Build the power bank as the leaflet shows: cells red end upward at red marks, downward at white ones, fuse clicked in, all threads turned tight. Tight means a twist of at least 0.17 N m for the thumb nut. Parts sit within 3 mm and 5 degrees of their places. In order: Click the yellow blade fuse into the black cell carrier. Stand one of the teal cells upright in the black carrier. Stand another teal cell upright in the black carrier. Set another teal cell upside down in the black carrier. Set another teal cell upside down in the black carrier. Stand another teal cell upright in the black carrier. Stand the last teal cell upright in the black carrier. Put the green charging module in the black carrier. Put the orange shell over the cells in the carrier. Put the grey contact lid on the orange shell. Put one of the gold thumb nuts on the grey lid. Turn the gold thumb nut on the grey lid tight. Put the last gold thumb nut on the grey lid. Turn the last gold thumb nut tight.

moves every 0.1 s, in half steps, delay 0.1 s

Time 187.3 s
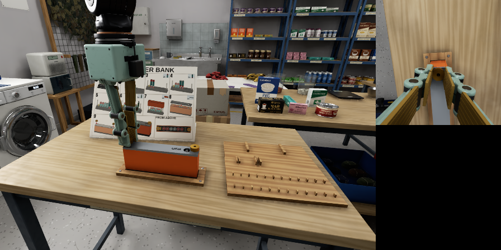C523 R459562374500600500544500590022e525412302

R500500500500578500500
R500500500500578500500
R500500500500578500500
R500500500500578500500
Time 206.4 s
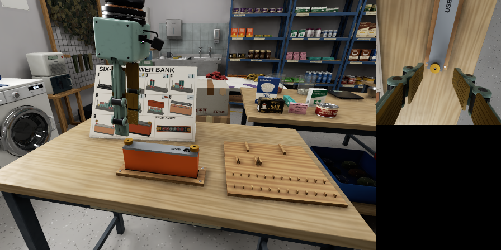C523 R461548371487599505487503401060e535394295

R535442462520502527500
R541444460524504521500
R544452457526504514500
R543468455525504506500
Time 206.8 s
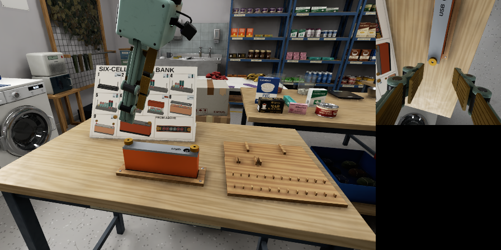C523 R469534362467592522484518403060e549371282

R537484461520502501500
R520494478508500499500
R509506497
R505512502
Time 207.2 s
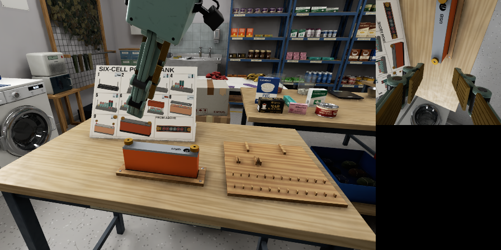C523 R477528355465586537481532407060e554361271

hold
R504502499500500500500
hold
hold
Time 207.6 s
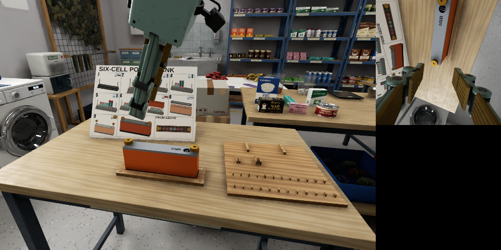C523 R477529355466587536481531407060e554361272

hold
hold
hold
hold
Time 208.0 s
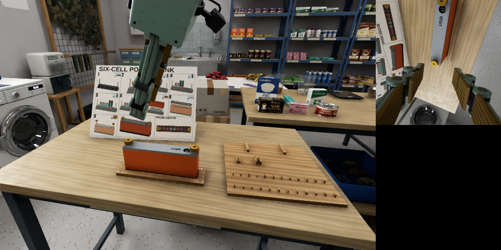C523 R477529355466587536481532407060e554361272

hold
hold
hold
hold
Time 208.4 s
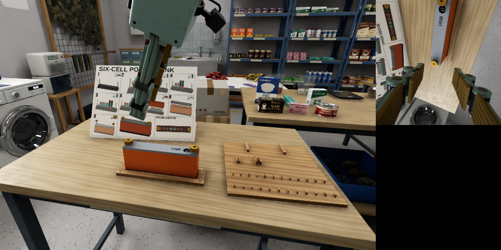C523 R477529355466587536481531407060e554361272

hold
hold
hold
hold
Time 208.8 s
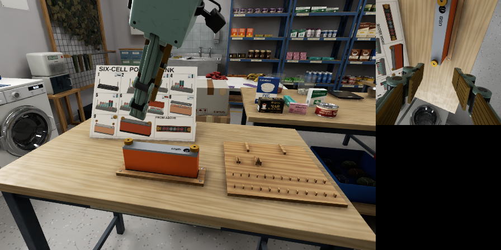C523 R477529355466587536481531407060e554361272

done
